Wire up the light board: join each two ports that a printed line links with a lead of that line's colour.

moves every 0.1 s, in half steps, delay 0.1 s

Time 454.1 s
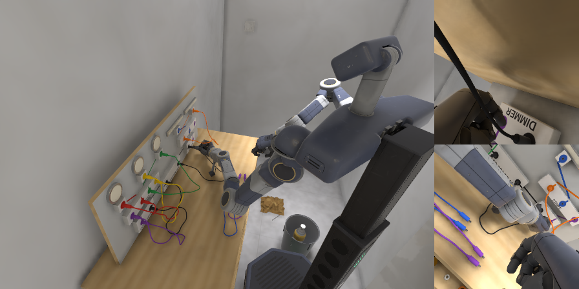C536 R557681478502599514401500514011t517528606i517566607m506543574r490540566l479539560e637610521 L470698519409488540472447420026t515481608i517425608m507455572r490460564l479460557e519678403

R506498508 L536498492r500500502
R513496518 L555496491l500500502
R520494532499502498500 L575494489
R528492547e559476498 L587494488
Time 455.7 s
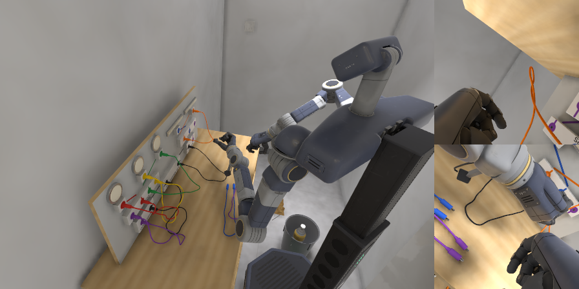C536 R550689489503599513401501516011t517528606i517566607m506543574r490540566l479539560e636614521 L499669502427484567439472426011t517472606i518435607m506457574r490460565l478461559e524680373

R449546458e425546486 L456442430522534482500t500501500i500500501m500499500r500500501l500500501
R460548467e444544486 L452456424521536481500t500500501i500499501e403378409
R476546480501500502500e465540488 L453474425517532483500m500500501e426382425
R490540490e482534491 L456488433514526485500e456408448
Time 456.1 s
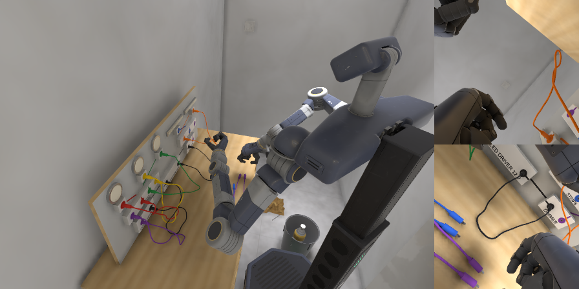C536 R540698482503599513401501517011t517528606i517566607m506543574r490540566l479539560e625621519 L491660489442483580421489440012t517472606i518435608m506456574r490460566l478461560e507662357

R499530496e491524494 L469496451511518488500e478442472
R502520499 L479500470507512493500e486466488
R502512499 L490500485503506498500e493486497
Le498498501
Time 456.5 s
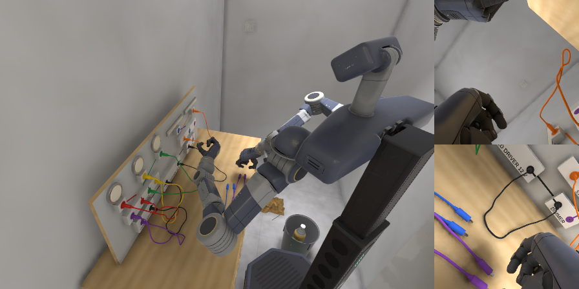C536 R540704481503599513401501517011t517528606i517566607m506543574r490540566l479539560e622626517 L485660479451482585413500450011t517472607i518434608m506457575r490460566l478461560e500647349

L502498499500500500500
L502498499
hold
hold
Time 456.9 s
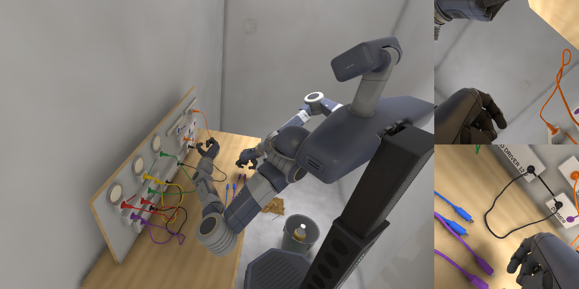C536 R539704481503599513401501517011t517528606i517566607m506543574r490540566l479539560e622627517 L485660479451482585413500450011t517472607i518434608m506457575r490460566l478461560e500647348

R506506508
R507514517
R508524521
R508532521501502502500
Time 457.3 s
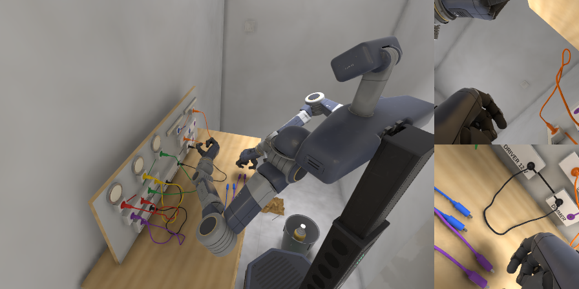C536 R540707484503599514401501517011t517528606i517566607m506543574r490540566l479539560e624627517 L485660479451482585413500450011t517472607i518434608m506457575r490460566l478461560e500647348

R506538515
R503540505
R503534501e499518496
R503528498
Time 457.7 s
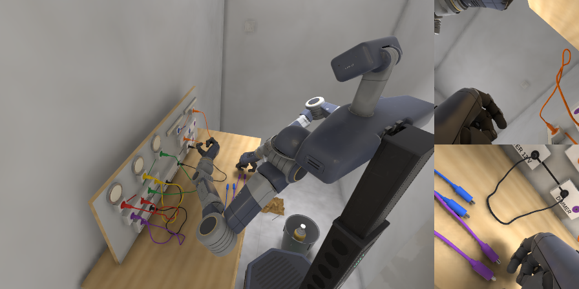C536 R541715486503599514402500518011t517528606i517566607m506543574r490540566l479539560e626633516 L485660479451482585413500450011t517472607i518434608m506457575r490460566l478461560e500647348

R502518499
R502510499
R502502492
R499500481
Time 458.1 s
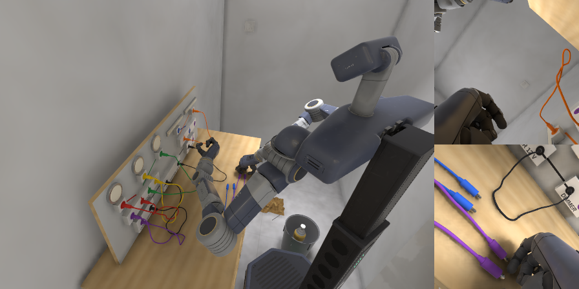C536 R540719486502599514402500518011t517528606i517565607m506543574r490540566l479539560e625636515 L485660479451482585413500450011t517472607i518434608m506457575r490460566l478461560e500647348

R497500475i500500501
R498502477t500504500i500497501
R500502486t500505500i500496501
Ri500496501
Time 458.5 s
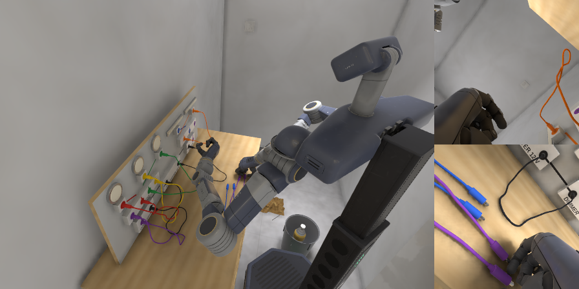C536 R540719482502599514402500518007t517531606i518563607m506543574r490540566l479539560e623638514 L485660479451482585413500450011t517472607i518434608m506457575r490460566l478461560e500647348

R503502498i500496500
Ri500495500
Rt500502500
Rt500502500i500496501
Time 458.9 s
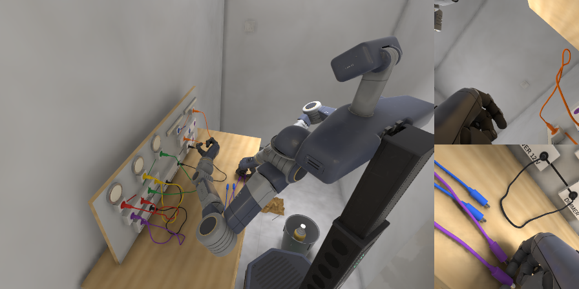C536 R539719481502599514402500518003t517533606i518559607m506543574r490540566l479539560e623638514 L485660479451482585413500450011t517472607i518434608m506457575r490460566l478461560e500647348

Rt500500499i500499500
R506502501t501504497i501495497m500500498r500500498l500500498
Rt502508495i502492495m500500497r500500497l500500497
Rt502509495i502491495m500500497l501500497
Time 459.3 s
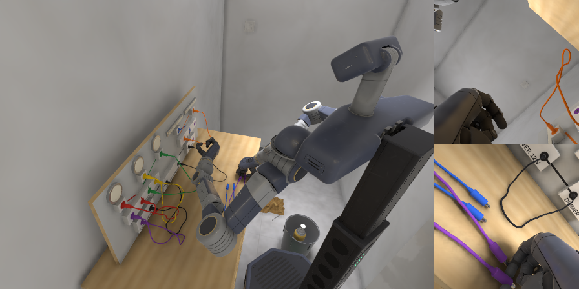C536 R540719481502599514402500518001t518535605i519557606m506543572r490540564l479539558e623638514 L485660479451482585413500450011t517472607i518434608m506457575r490460566l478461560e500647348

Rt501509496i502491496m500500497r500500497l501500497
Ri501491496m500500497r500500497
Rm500500497l500500498
Rm500500497r499500497l500500498
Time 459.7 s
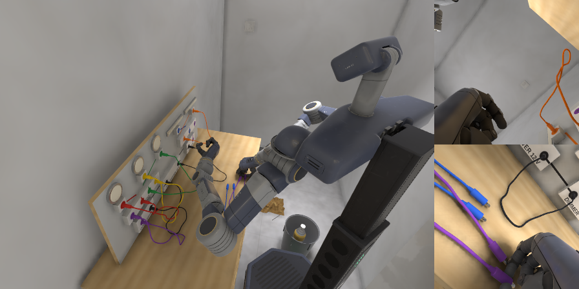C536 R540719481502599514402500518000t518535605i519557607m506543569r491540561l479539555e623638514 L485660479451482585413500450011t517472607i518434608m506457575r490460566l478461560e500647348

hold
R503500501t501509496m500500497r500501497l500501498
R503494501
R501484502500498500500
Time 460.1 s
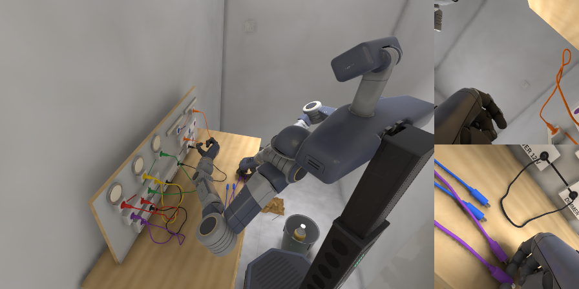C536 R540718481503599514402500518000t518536605i519557607m506544565r490541558l479540553e623638514 L485660479451482585413500450011t517472607i518434608m506457575r490460566l478461560e500647348

R495468503500496500500t500505498i501493497m500501498r499501498l500501499e497470509
R489454505498494501500t500502499i501496498e494456512
R478440510498486501500m500501498l500501499e489440512
R467430518497480499500t500503499r500502499l500501499e486424512
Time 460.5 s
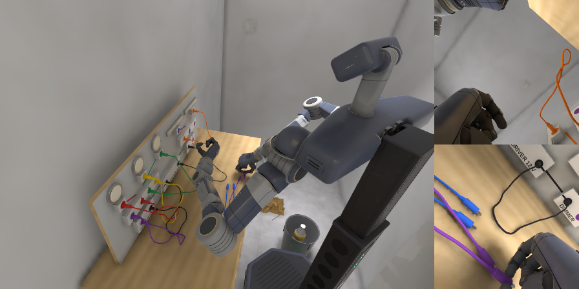C536 R538711482502599513401500514001t518535606i519557607m506544563r490542556l478541552e622632516 L485660479451482585413500450011t517472607i518434608m506457575r490460566l478461560e500647348

R453424528496472498500e477406506
R444422534494466499500e474402498 Le498500504
R441424534496466501500t501504498e474422491
R441430531496468501500t501506498i501494497
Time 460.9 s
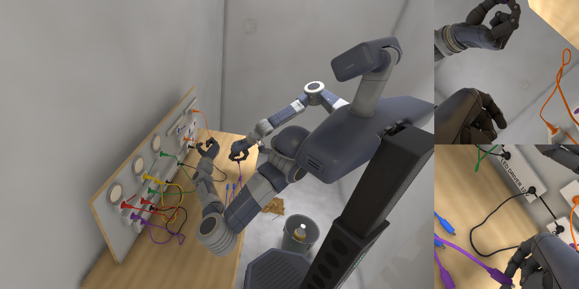C536 R526695489500599511400501492001t517534606i519557607m506545562r490543556l478542551e618613517 L485660479451482585413500450011t517472607i518434608m506457575r490460566l478461560e500647348

R441430531496468501500t501507497i501493496 L506498501
R441428534496464501500t501508496i501492495 L513500505
R442430533494462499500t501509496i502491495 L526502513
R451440527494466499500t501510496 L540504523
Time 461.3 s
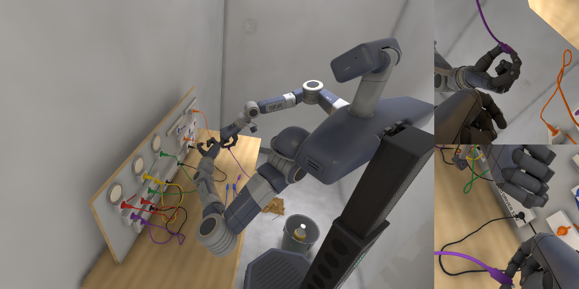C536 R512680496498600508406500467001t518535606i519557607m506545562r490543556l478542551e614611515 L486660480451482585413500450011t517472607i518434608m506457575r490460566l478461560e500648349

R460452520497474499500i502490495e450508477 L553508531
R473466514498484501500i501490494 L566510539
R486478507498490501500 L570510541501502502500
L563508539
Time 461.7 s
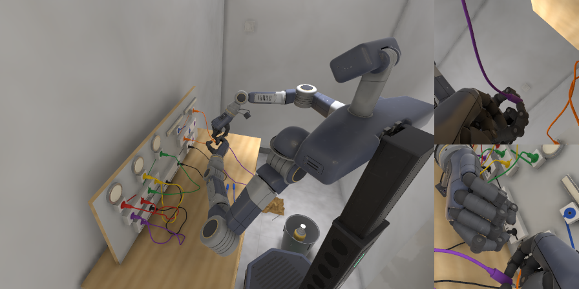C536 R504670500497600504413500451000t517536606i519557608m506545562r490543556l478542551e604615510 L500662489451481585413500450011t517472607i518434608m506457575r490460566l478461560e504659355

Rt501505498i501493497 L552506532
Rt501504499i501495498 L536504521
Ri501495497 L522502511
hold
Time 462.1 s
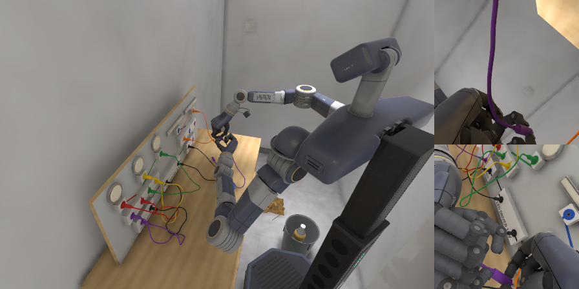C536 R504670500497600504413500451001t518535607i518557608m506545562r490543556l478542551e604615510 L508664494452481585413500451011t517472607i518434608m506457575r490460566l478461560e507665360

L504498499
hold
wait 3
R504496499
hold
